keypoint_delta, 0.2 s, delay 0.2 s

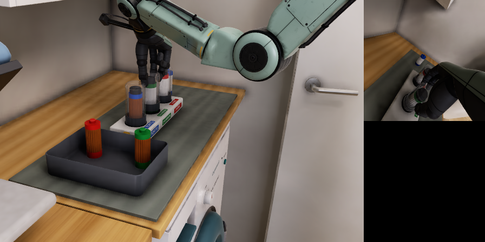R -79 323 1033, -1 100 0, 39 0 92, 49, tips 19 21 149, 31 90 150, 8 89 150, -14 51 68. Camera 474, 2 41 91, 100 -4 0

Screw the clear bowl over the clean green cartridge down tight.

R497499500496501521507500480t504512498i499493499m500494499r500500500
